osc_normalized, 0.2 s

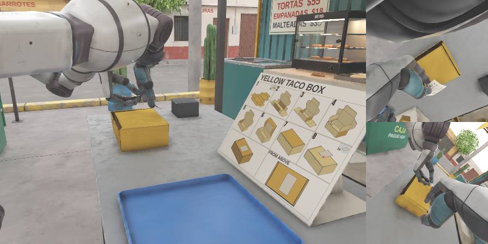R 667 -188 192, 16 9 -98, 4 99 10, 40, tips 21 29 153, 30 88 154, 6 91 154. L 664 3 165, 90 -3 -43, 43 5 90, 0, tips 21 -48 153, 30 -65 154, 6 -65 155. Base. Camera 465 -1042 374, 33 90 -28, 94 -35 0

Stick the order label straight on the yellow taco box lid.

[0.090, 0.129, -0.015, -0.065, 0.064, 0.017, 0.39, -0.004, -0.046, 0.016, 0.000, 0.005, 0.010, 0.000, -0.004, 0.005, -0.074, 0.003, -0.073, -0.008, 0.016, -0.002, 1.00, 0.000, 0.000, 0.000, 0.000, 0.000, 0.000, 0.000, 0.000, 0.000, 0.000, 0.000, 0.000]
